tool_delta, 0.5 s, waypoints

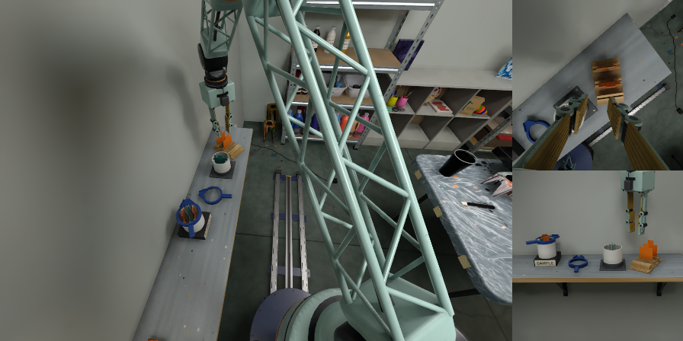R -162 621 746, -2 100 1, 80 1 60, 44. Camera 802, 0 78 62, 100 0 0

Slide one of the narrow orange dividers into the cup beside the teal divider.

R531530520500503468500
